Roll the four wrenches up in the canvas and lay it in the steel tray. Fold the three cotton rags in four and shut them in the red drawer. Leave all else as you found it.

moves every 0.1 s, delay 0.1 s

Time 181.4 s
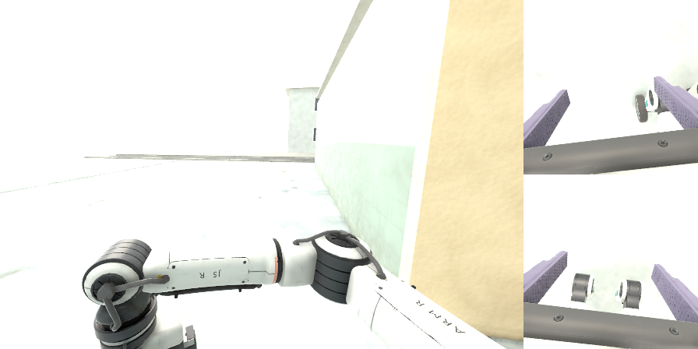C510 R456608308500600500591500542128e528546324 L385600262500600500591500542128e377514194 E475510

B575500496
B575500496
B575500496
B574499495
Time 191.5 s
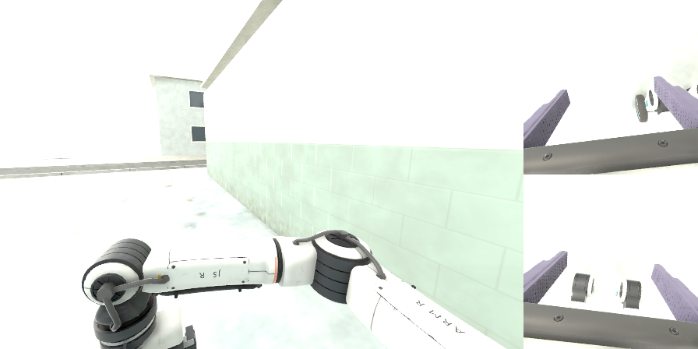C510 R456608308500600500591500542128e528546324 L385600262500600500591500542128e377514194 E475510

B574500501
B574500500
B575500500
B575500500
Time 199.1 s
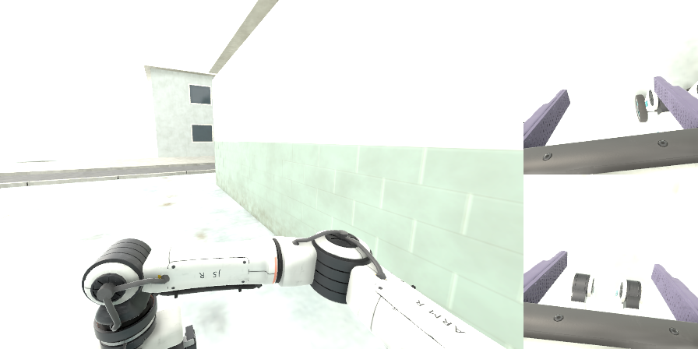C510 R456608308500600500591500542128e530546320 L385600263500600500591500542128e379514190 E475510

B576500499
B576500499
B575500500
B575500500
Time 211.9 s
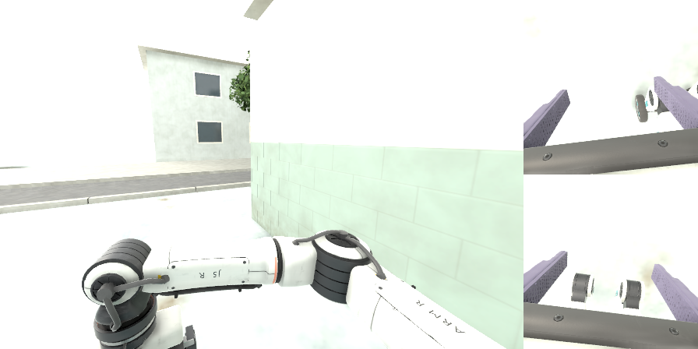C510 R456608308500600500591500542128e528546323 L385600263500600500591500542128e377514193 E475510

B564500500
B566500500
B568500500
B569500500
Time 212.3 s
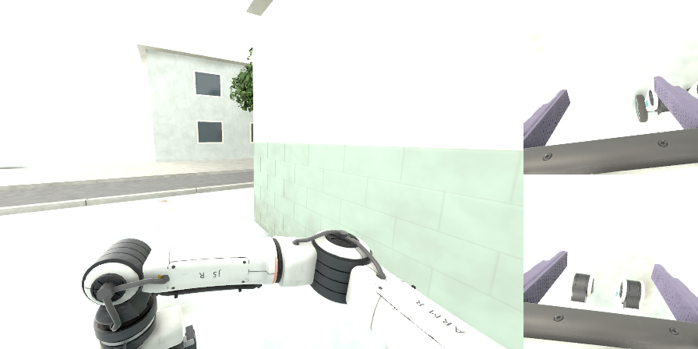C510 R456608308500600500591500542128e528546324 L384600263500600500591500542128e377514194 E475510

B570500499
B571500499
B573500500
B574500500
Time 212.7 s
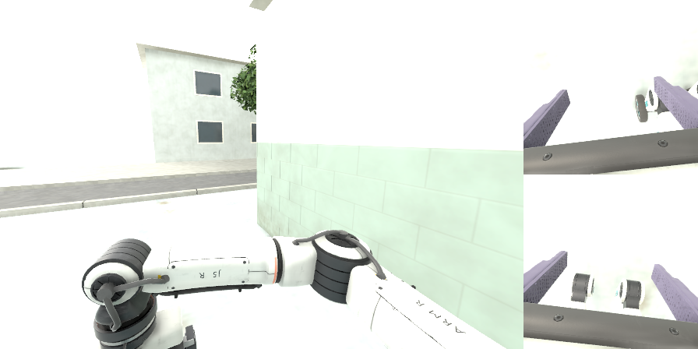C510 R456608308500600500591500542128e528546324 L385600262500600500591500542128e377514194 E475510

B574500500
B575500500
B576500500
B576500500
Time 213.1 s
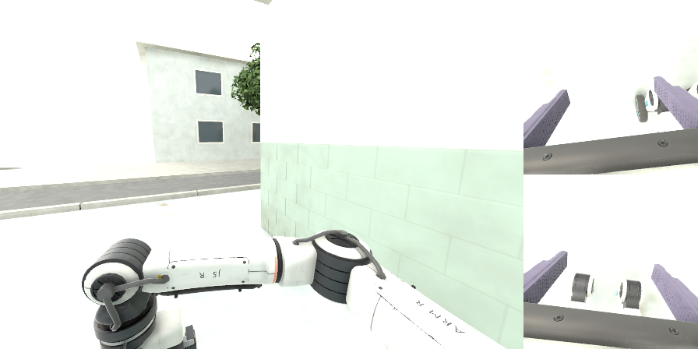C510 R456608308500600500591500542128e528546324 L385600263500600500591500542128e377514194 E475510

B576500500
B576500500
B575500499
B575500499
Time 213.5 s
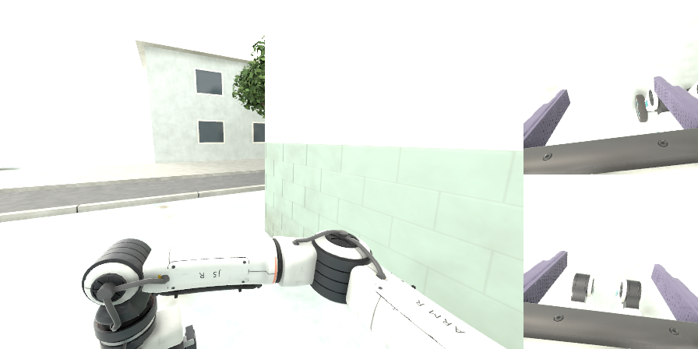C510 R456608308500600500591500542128e528546324 L385600262500600500591500542128e377514194 E475510

B575500500
B575500500
B574500500
B572500500
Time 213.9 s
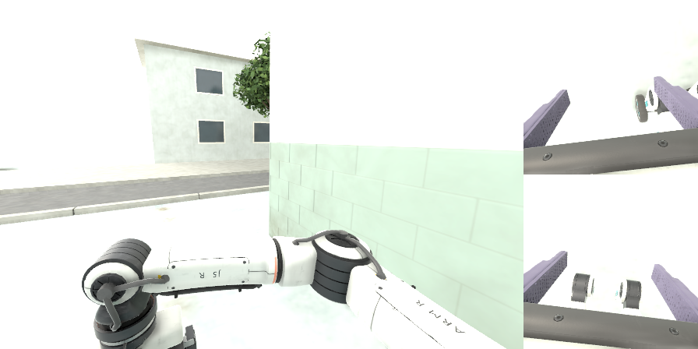C510 R456608308500600500591500542128e530546320 L385600262500600500591500542128e379514190 E475510

B571500500
B570500500
B569500500
B568500500
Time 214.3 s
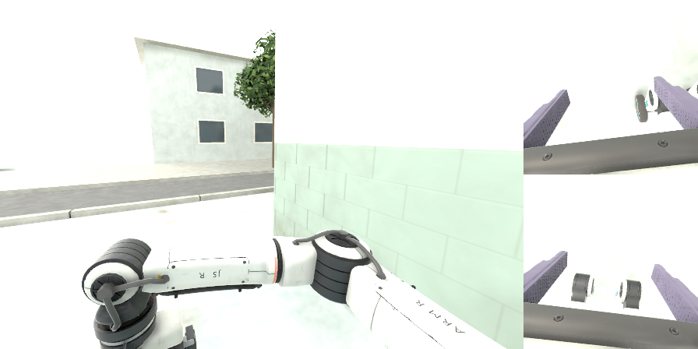C510 R456608308500600500591500542128e528546323 L385600262500600500591500542128e377514193 E475510

B566500500
B564500500
B562500499
B560500499
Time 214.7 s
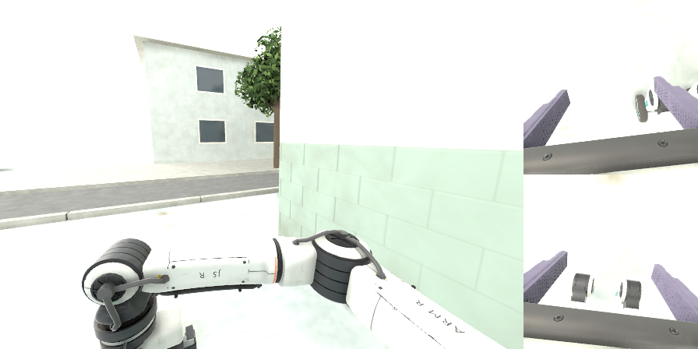C510 R456608308500600500591500542128e529546323 L385600262500600500591500542128e378514193 E475510

B558500500
B556500500
B554500500
B551500500
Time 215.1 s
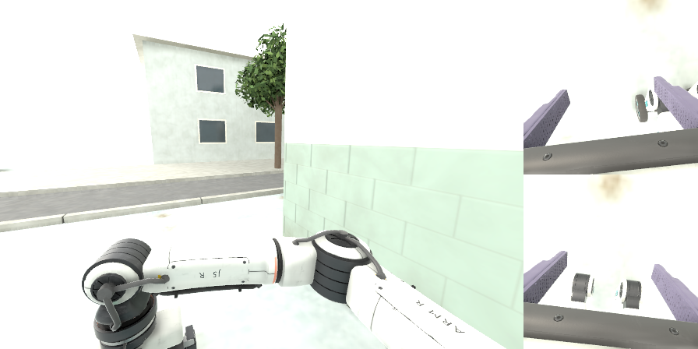C510 R456608308500600500591500542128e529546323 L385600262500600500591500542128e378514193 E475510

B549500500
B546500500
B543500500
B540500500
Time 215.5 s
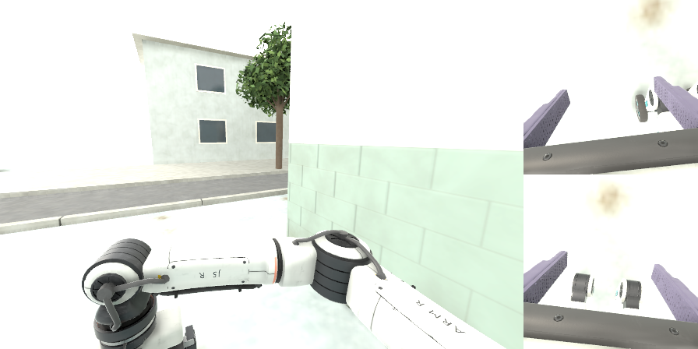C510 R456608308500600500591500542128e529546322 L385600262500600500591500542128e378514192 E475510

B537500500
B534500500
B531500500
B528500500
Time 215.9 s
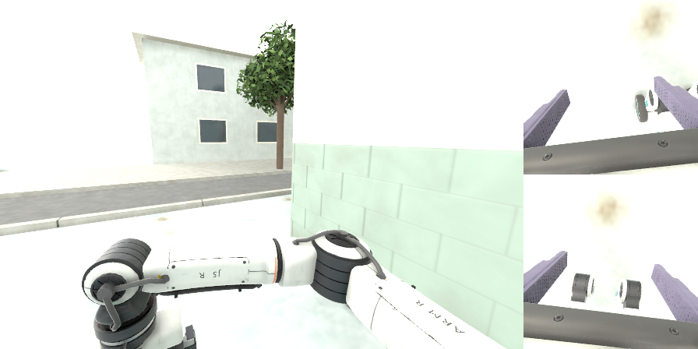C510 R456608308500600500591500542128e529546322 L385600262500600500591500542128e378514191 E475510

B525500500
B521500500
B518500500
B515500500
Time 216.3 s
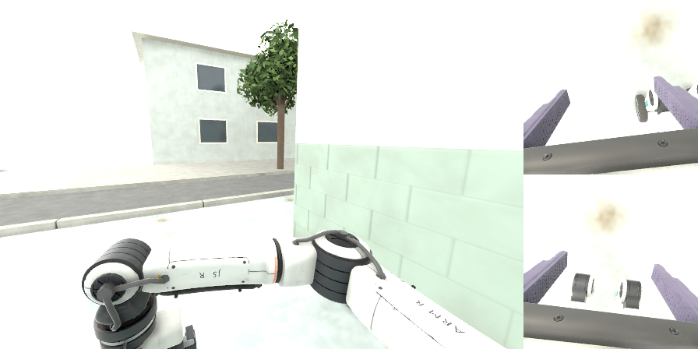C510 R456608308500600500591500542128e530546321 L385600262500600500591500542128e379514191 E475510

B512500500
B508500500
B505500500
hold
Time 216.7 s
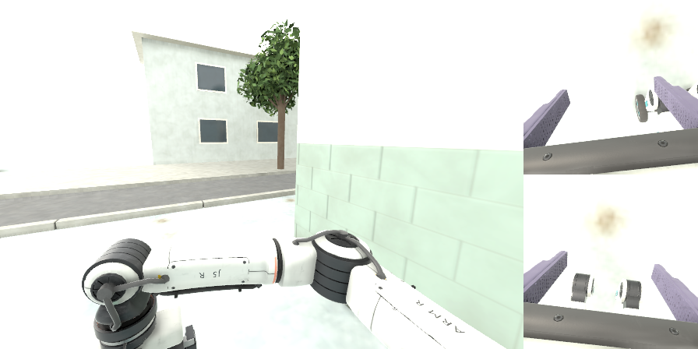C510 R456608308500600500591500542128e530546320 L385600262500600500591500542128e379514190 E475510

B502500500
B505500500
B509500500
B513500500
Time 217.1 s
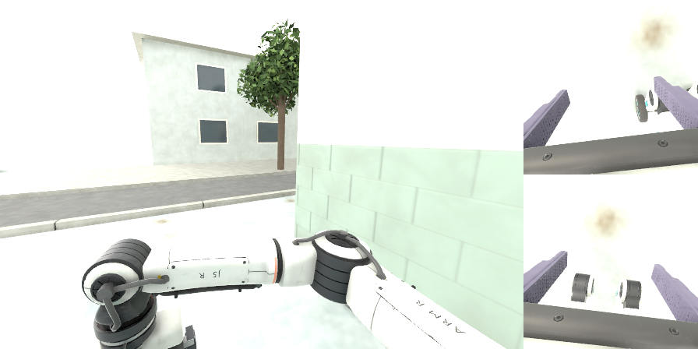C510 R456608308500600500591500543128e530546321 L384600263500600500591500542128e379514191 E475510

B516500500
B519500500
B522500500
B526500500
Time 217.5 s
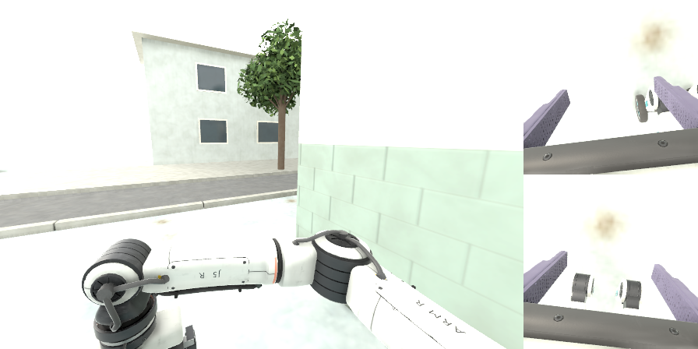C510 R456608308500600500591500542128e529546321 L385600263500600500591500542128e378514191 E475510

B529500499
B532500499
B534500500
B537500501
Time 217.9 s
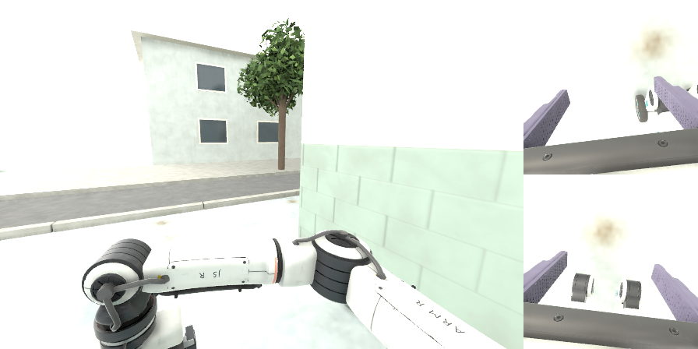C510 R456608308500600500591500542128e529546322 L384600263500600500591500542128e378514192 E475510

B541500500
B544500500
B546500500
B549500500
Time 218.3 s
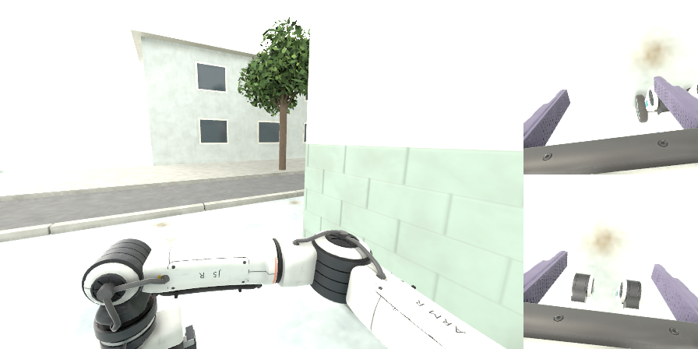C510 R456608308500600500591500542128e529546322 L385600262500600500591500542128e378514192 E475510

B552500500
B554500500
B556500500
B558500500
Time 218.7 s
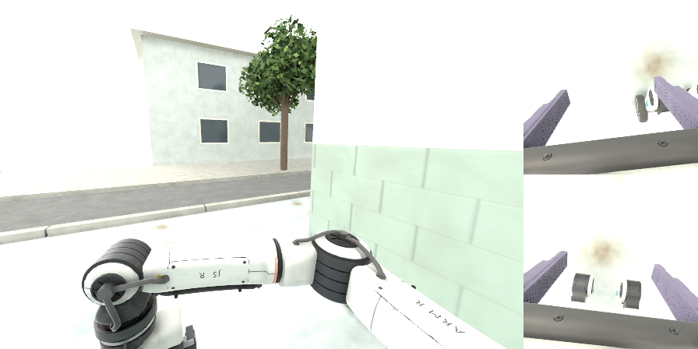C510 R456608308500600500591500542128e529546323 L385600262500600500591500542128e378514193 E475510

B561500500
B563500499
B564500499
B566500500
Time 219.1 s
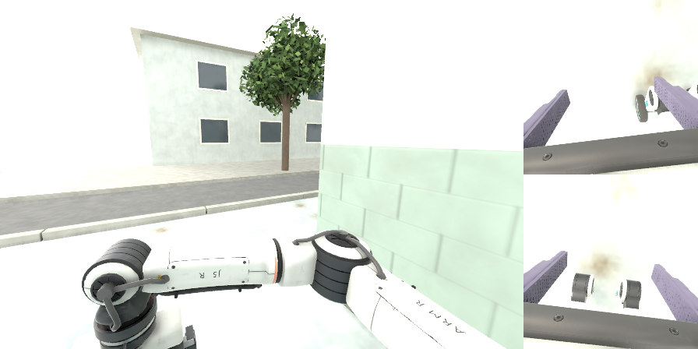C510 R456608308500600500591500542128e528546323 L385600262500600500591500542128e378514193 E475510

B568500500
B569500500
B570500500
B572500500
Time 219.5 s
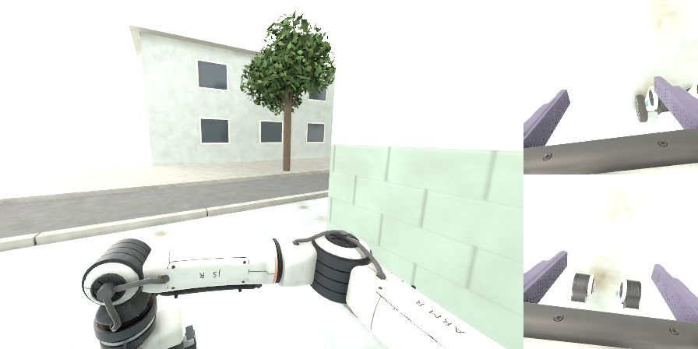C510 R456608308500600500591500542128e528546324 L385600262500600500591500542128e377514193 E475510

B573500500
B574500500
B574500500
B575500500
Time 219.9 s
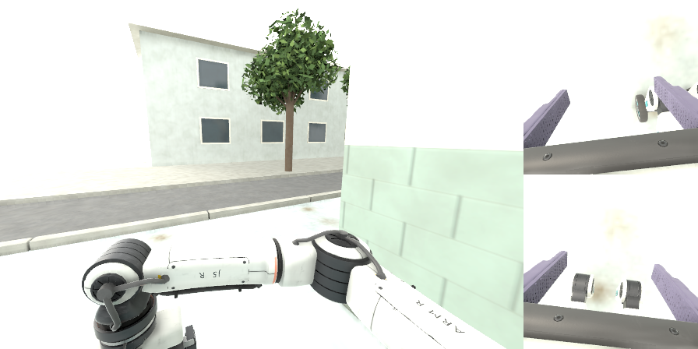C510 R456608308500600500591500542128e530546320 L385600262500600500591500542128e379514190 E475510

B576500500
B576500500
B576500500
B576500500
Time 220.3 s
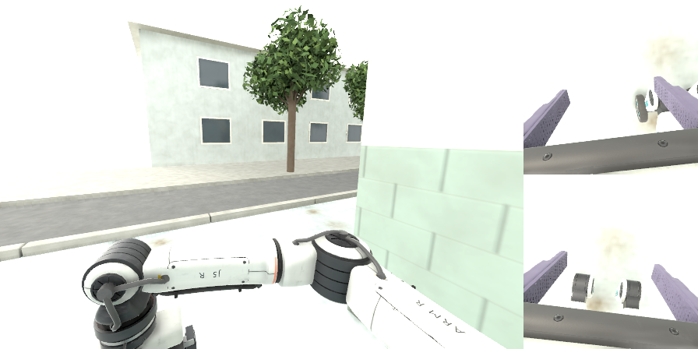C510 R456608308500600500591500542128e528546324 L385600262500600500591500542128e377514194 E475510

B576500500
B575500499
B575500499
B574500500
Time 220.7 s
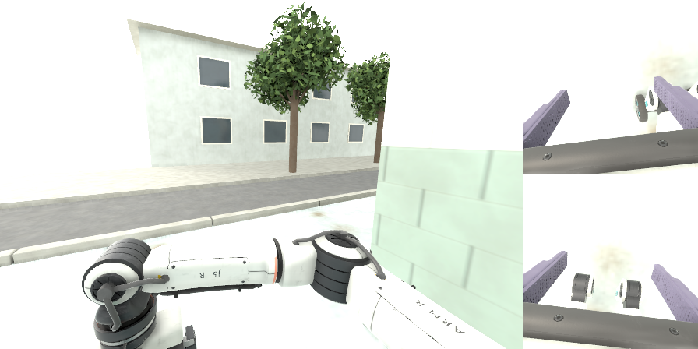C510 R456608308500600500591500542128e530546320 L385600262500600500591500542128e379514190 E475510

B573500500
B573500500
B572500500
B570500500
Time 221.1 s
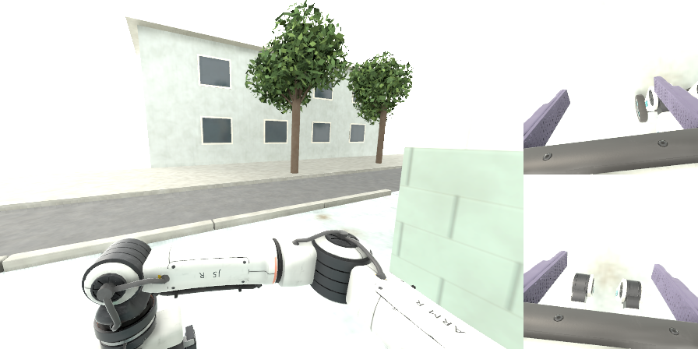C510 R456608308500600500591500542128e528546324 L385600263500600500591500542128e377514194 E475510

B569500500
B568500500
B566500500
B564500500
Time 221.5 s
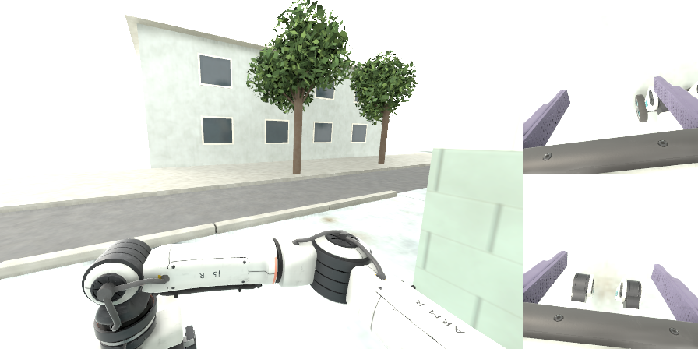C510 R456608308500600500591500542128e528546323 L385600262500600500591500542128e378514193 E475510

B562500500
B560500500
B558500500
B556500500
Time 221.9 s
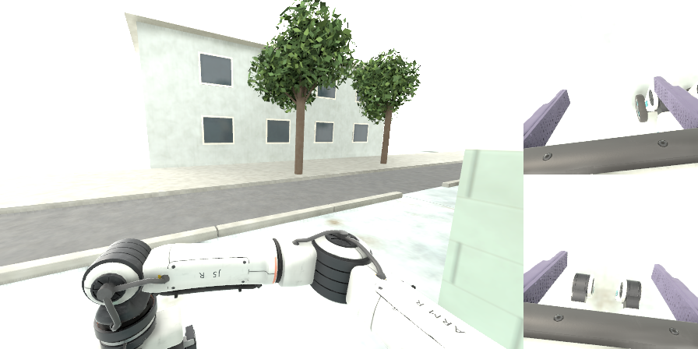C510 R456608308500600500591500542128e529546323 L385600262500600500591500542128e378514193 E475510

B554500500
B551500500
B549500500
B546500499
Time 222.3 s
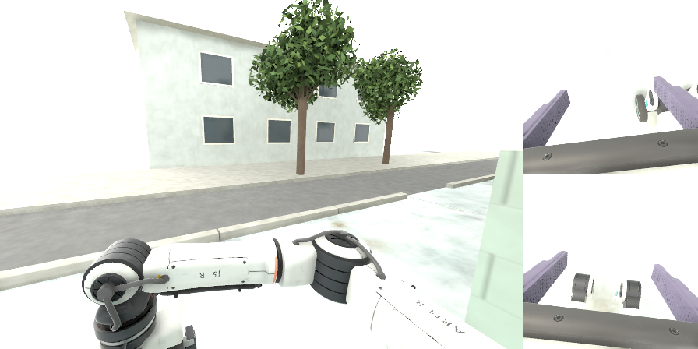C510 R456608308500600500591500542128e529546322 L385600262500600500591500542128e378514192 E475510

B543500499
B540500500
B537500501
B534500500
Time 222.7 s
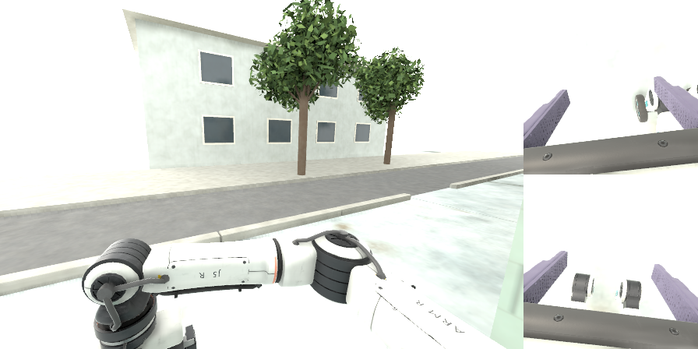C510 R456608308500600500591500542128e530546320 L385600262500600500591500542128e379514190 E475510

B532500500
B529500500
B525500500
B521500500
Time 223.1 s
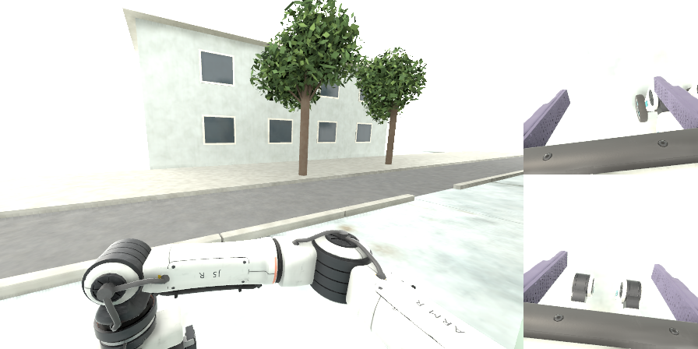C510 R456608308500600500591500542128e529546321 L385600262500600500591500542128e379514191 E475510

B518500500
B515500500
B512500500
B509500500
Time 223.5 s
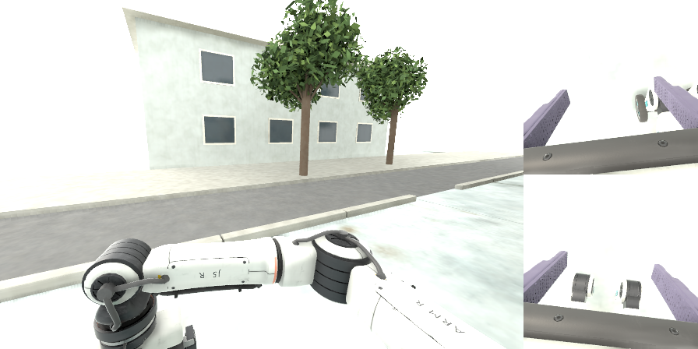C510 R456608308500600500591500542128e530546321 L385600262500600500591500542128e379514190 E475510

B505500500
hold
hold
hold
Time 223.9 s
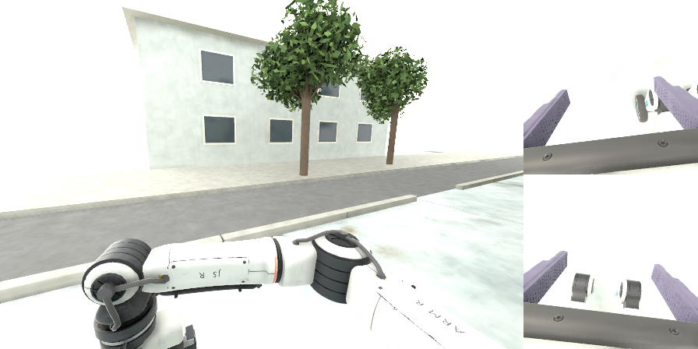C510 R456608308500600500591500542128e530546320 L385600262500600500591500542128e379514190 E475510

hold
E497500
E480500
E451500
E416500
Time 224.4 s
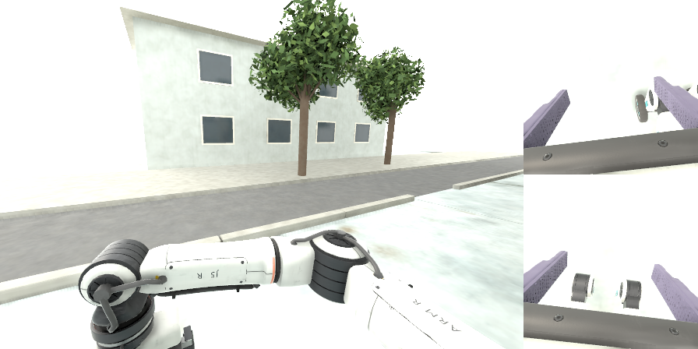C510 R453608306500600500589500546128e526546321 L383600257500600500589500546128e381514185 E473510

E388500
E372500
E372500
E388500
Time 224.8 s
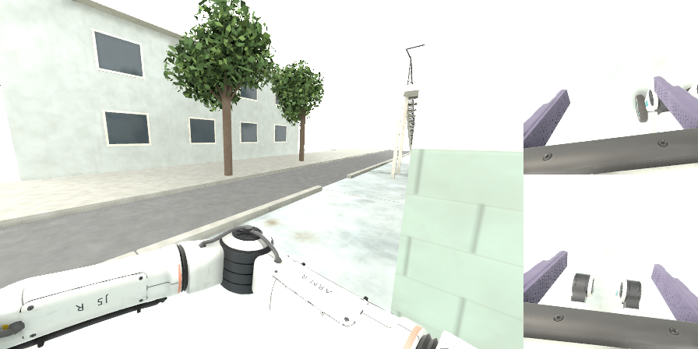C510 R422608276500600500558500582128e480546323 L382600201500600500558500581128e413514135 E445510

E419500
E454500
hold
hold
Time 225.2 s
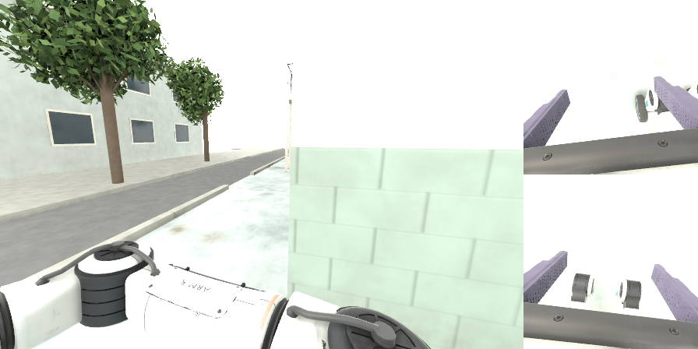C510 R410608246500600500527500596128e449546310 L398600162500600500527500596128e449514111 E426510

hold
hold
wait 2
E505500
E527500
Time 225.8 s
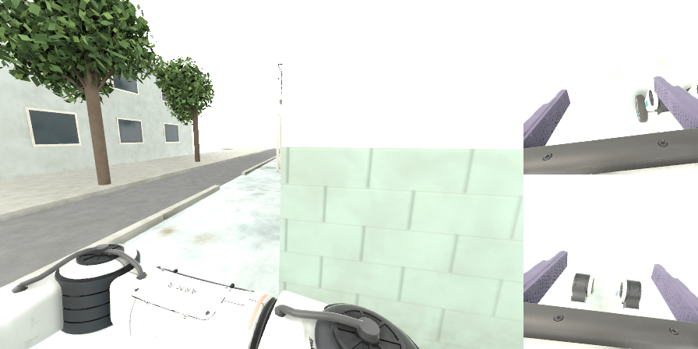C510 R410608245500600500526500597128e448546310 L398600162500600500526500596128e450514110 E425510

E558500
E586500
E598500
E589500
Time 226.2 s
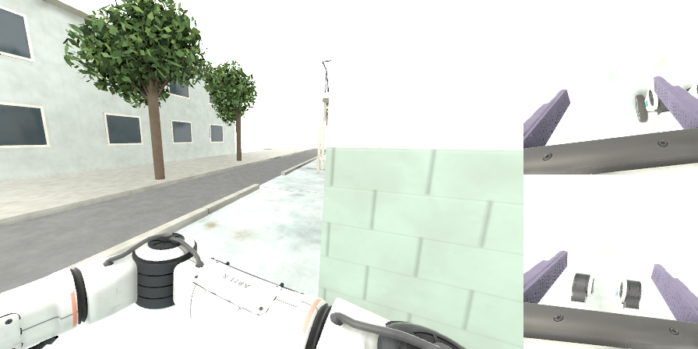C510 R417608267500600500549500587128e470546320 L385600189500600500549500587128e423514126 E439510

E562500
hold
hold
hold
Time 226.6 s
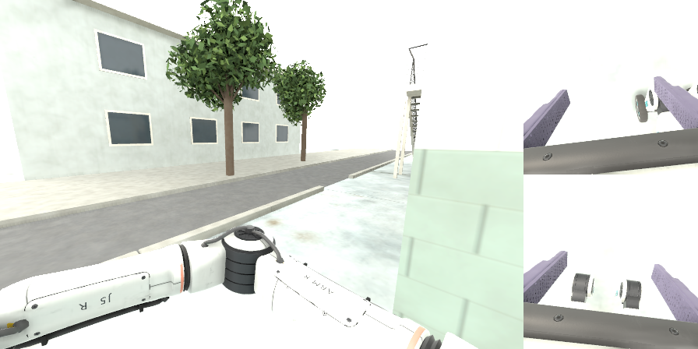C510 R431608288500600500570500571128e496546325 L379600220500600500571500571128e399514150 E455510

hold
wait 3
B502500499
B505500498
B510500496
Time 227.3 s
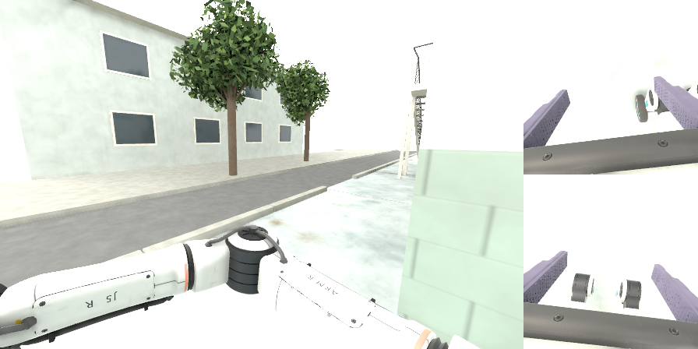C510 R431608288500600500571500571128e496546325 L379600221500600500571500570128e398514151 E455510

B515500493
B520500491
B525500490
B529500488
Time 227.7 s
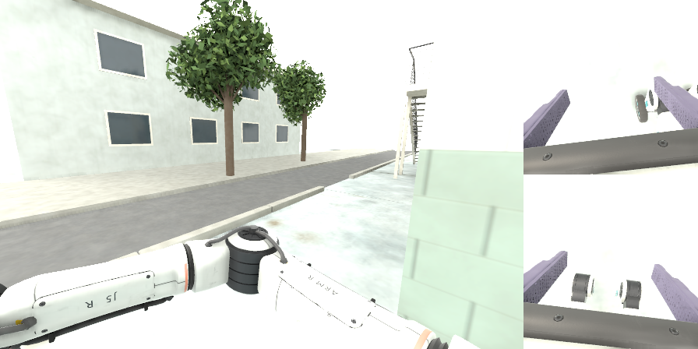C510 R431608288500600500571500571128e496546325 L379600221500600500571500570128e399514151 E455510

B533499486
B537499484
B541499482
B545499481
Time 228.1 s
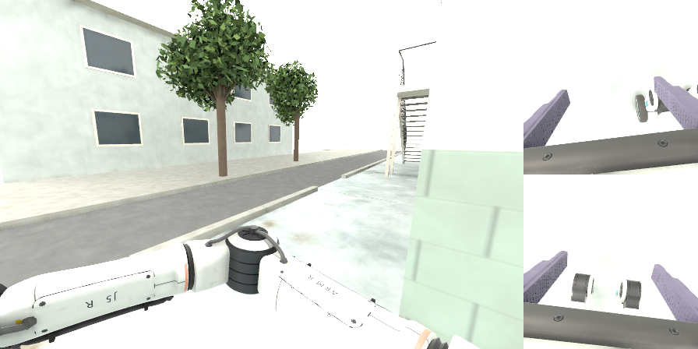C510 R431608288500600500571500571128e495546327 L379600221500600500571500570128e396514153 E455510

B548499479
L500500501 B552499478
B555499476
B558499475
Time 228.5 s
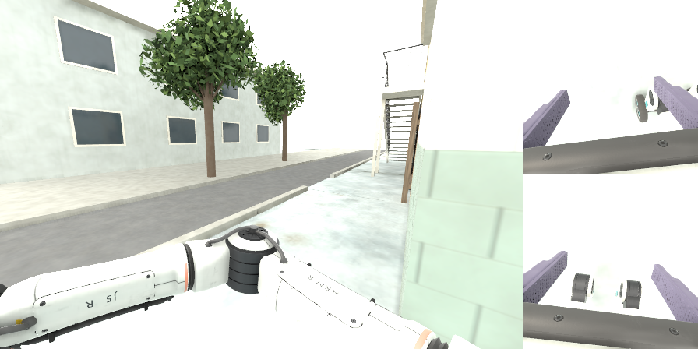C510 R431608288500600500571500571128e495546327 L379600221500600500571500570128e396514155 E455510

B561499474
B564498473
B566498472
B568498471
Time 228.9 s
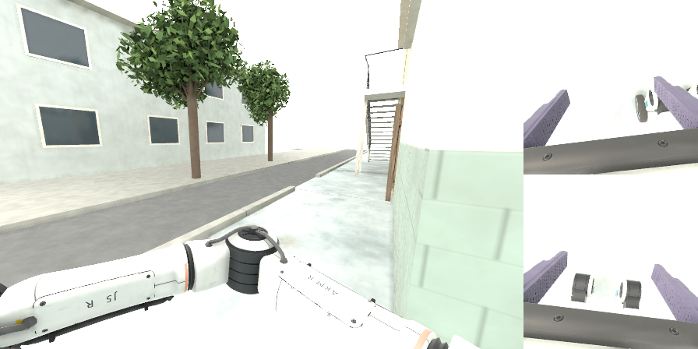C510 R431608288500600500571500571128e495546328 L379600221500600500571500570128e396514155 E455510

B570498470
B571498469
B572498469
B573498468
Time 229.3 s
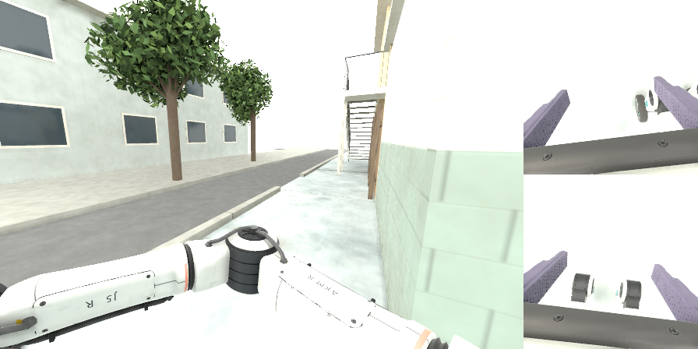C510 R431608288500600500571500571128e495546328 L379600221500600500571500570128e395514155 E455510

B574498468
B575498468
B575498468
B574498468
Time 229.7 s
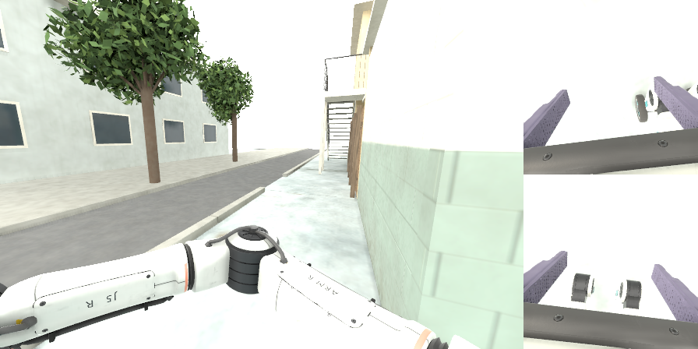C510 R431608288500600500571500571128e495546328 L379600221500600500571500570128e395514156 E455510

B573498468
B573498469
B572498469
B571498470
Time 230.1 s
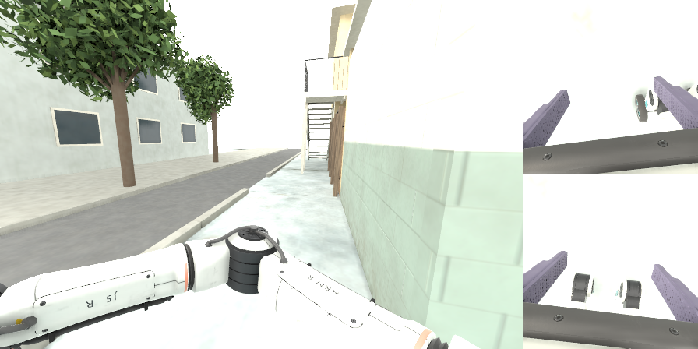C510 R431608288500600500571500571128e495546328 L379600221500600500571500570128e395514155 E455510

B569498471
B566498472
B564498472
B562498473
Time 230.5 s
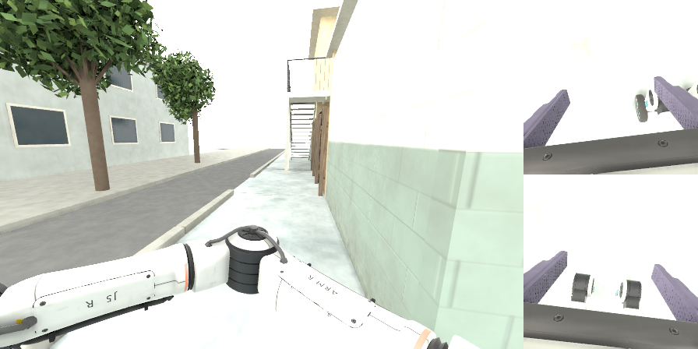C510 R431608288500600500571500571128e495546327 L379600221500600500571500570128e396514155 E455510

B559499474
B556499476
B553499477
B550499479
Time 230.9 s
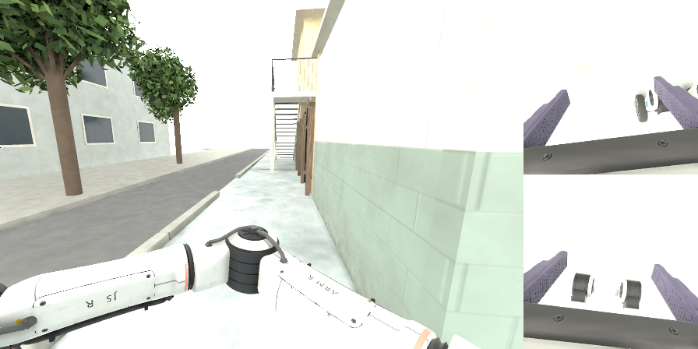C510 R431608288500600500571500571128e495546327 L379600221500600500571500570128e396514154 E455510

B546499480
B543499482
L500500499 B539499483
B534500485
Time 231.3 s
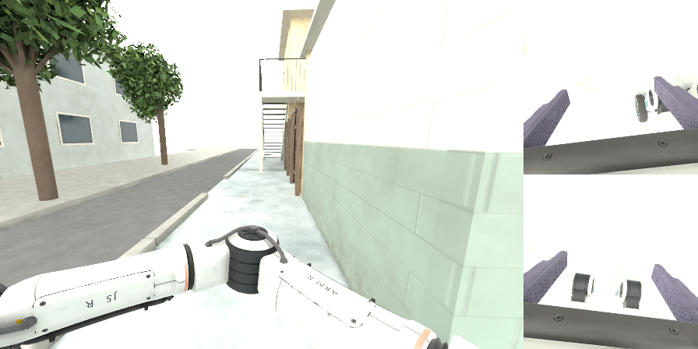C510 R431608288500600500571500571128e496546326 L379600221500600500571500570128e397514153 E455510

B530500487
B526500489
B521500491
B516500493
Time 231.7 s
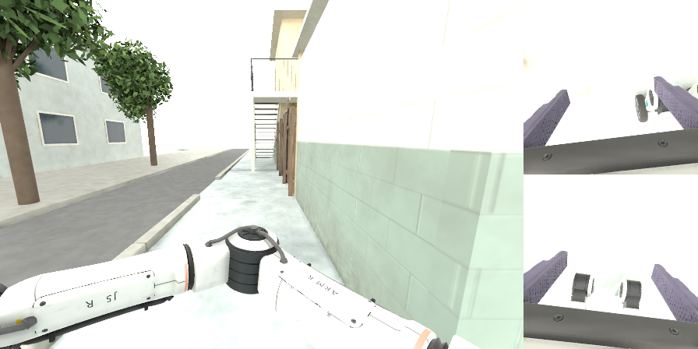C510 R431608288500600500571500571128e496546325 L379600221500600500571500570128e398514152 E455510

B512500495
B508500497
hold
B502500499
